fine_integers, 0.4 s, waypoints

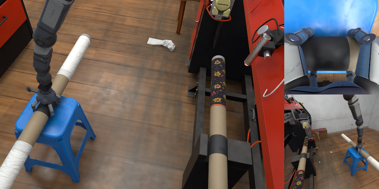R -300 3 506, -18 0 -98, 70 71 -12, 114, tips 0 -68 147, 64 0 147, 0 62 147, -61 0 146. Base. Camera 340 -761 1658, -9 65 -76, 98 20 5
-29961,267,50595,-11399,-27504,1008,11395,0,-6831,14673,6357,-27,14657,1,6165,14663,-6131,-3,14645,0,0,0

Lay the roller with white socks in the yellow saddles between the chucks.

-29893,213,50555,-11397,-27494,1036,6095,0,-4298,14568,2434,-26,14051,-25,2341,13969,-2280,34,13954,17,0,0
